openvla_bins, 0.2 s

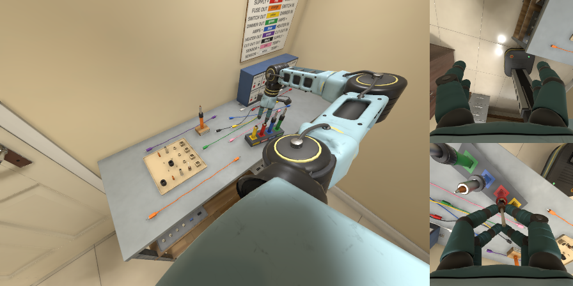R 244 -128 724, 1 65 76, -39 70 -60, 6, tips 19 -11 129, 19 12 131, -19 4 128, -19 -5 128. L -433 248 171, 0 65 76, 62 -60 51, 112, tips 19 66 131, 19 -66 131, -19 -66 131, -19 66 131. Base. Head -52 50. Camera 619, 0 -65 -76

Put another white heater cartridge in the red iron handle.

128 129 129 123 123 133 0 128 128 128 128 128 128 128 128 128 128 128 128 128 128 128 128 128 128 255 128 128 128 128 128 128 128 128 128 128 128 128 128 128 128 128 128
